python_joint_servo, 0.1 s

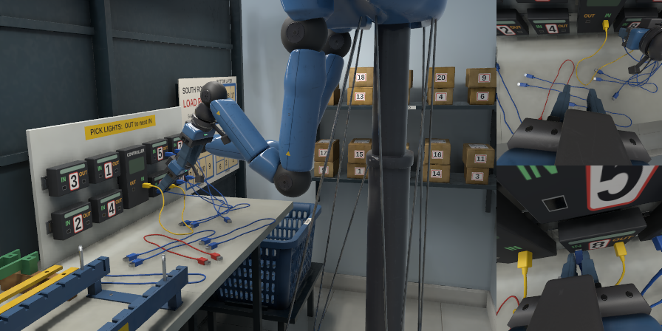R joints -18 15 86 -15 -61 21, 655 -75 107, 68 0 -73, -1 -100 0, 15. L joints -11 0 139 3 -109 -3, 451 135 245, 48 -14 -86, -27 -96 0, 34. Torso joints 742. Base. Camera -189 1410 495, 33 -93 -19, -94 -33 -3
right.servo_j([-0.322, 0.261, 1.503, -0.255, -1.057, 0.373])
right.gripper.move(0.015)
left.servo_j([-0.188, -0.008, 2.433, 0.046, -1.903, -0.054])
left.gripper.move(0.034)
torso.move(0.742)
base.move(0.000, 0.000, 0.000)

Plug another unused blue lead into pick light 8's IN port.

right.servo_j([-0.313, 0.296, 1.438, -0.260, -1.013, 0.376])
right.gripper.move(0.000)
left.servo_j([-0.185, 0.000, 2.419, 0.048, -1.901, -0.056])
